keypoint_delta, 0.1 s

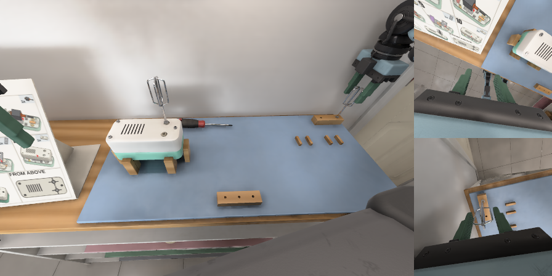R 485 296 458, 1 100 0, 5 0 -100, 45. L -334 199 169, 0 100 0, 97 0 26, 50. Base. Head -15 48. Camera 429, 0 74 67, 100 0 0

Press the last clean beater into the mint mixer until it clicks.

R500500500501500484499500516 L500500500
